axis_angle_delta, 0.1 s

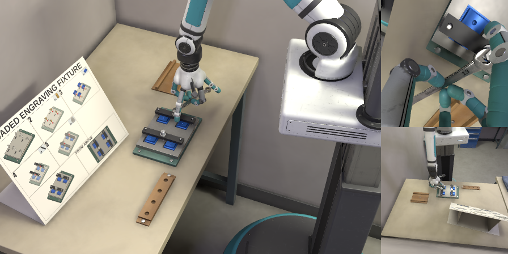R 458 -147 58, -2 -3 -100, 82 -57 0, 11, tips 0 -14 133, 89 -29 145, 6 12 133, -7 11 133, -100 -33 140. Base. Camera 201 1293 1364, 13 -70 -70, -98 -18 1

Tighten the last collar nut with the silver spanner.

position: -0.6 0.4 0.0; rotation: 0.01 0.02 -1.00 3.8; gripper: 0.0; thumb: 0.0 0.6 -0.5; index: 0.0 0.0 0.0; middle: -0.1 -0.7 -0.4; ring: 0.4 -0.7 -0.5; little: -0.1 0.0 0.0
base: 0.0 0.0 0.0
